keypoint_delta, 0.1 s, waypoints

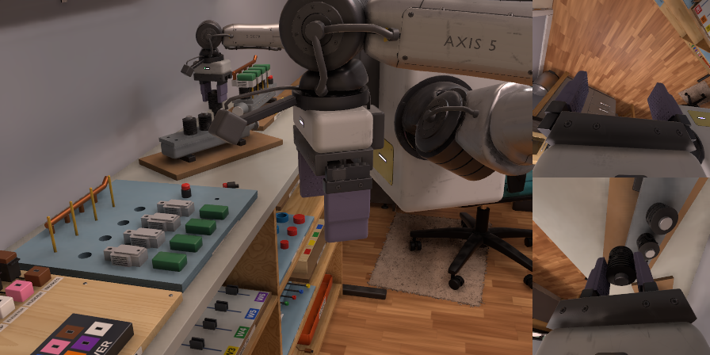R -166 385 1607, 0 100 0, -91 0 42, 39. L 52 237 518, 0 100 0, -16 0 99, 94. Base. Camera 1476, -2 37 93, 100 5 0

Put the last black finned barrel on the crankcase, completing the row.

R512497528491500503507500495 L500500500 B500500500
